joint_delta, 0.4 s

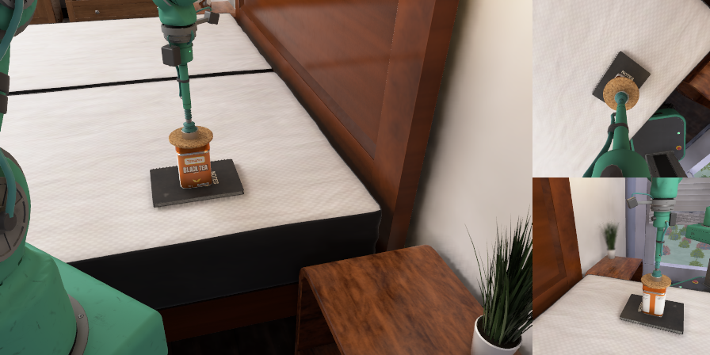R joints -21 33 25 67 -18 65 4, 651 230 194, 0 0 -100, 0 -100 0, 40. Torso joints 391. Camera -56 -382 674, 72 42 -55, 51 -86 0

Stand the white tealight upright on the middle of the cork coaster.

R500469466500473581473500
